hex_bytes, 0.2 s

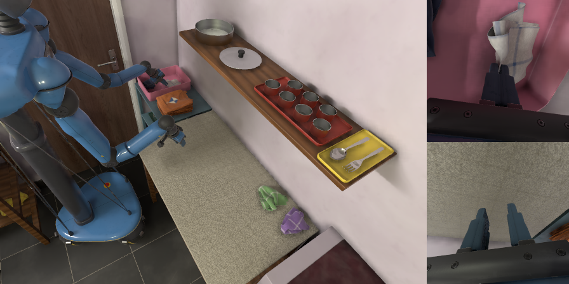R -105 1008 882, 23 93 30, -84 4 54, 30. L -275 1102 1539, 50 80 32, 68 -60 43, 3. Base. Camera 1147, 5 75 66, 100 -7 0

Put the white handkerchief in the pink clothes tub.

800800800800800800AD7804753828800800800F28800800800
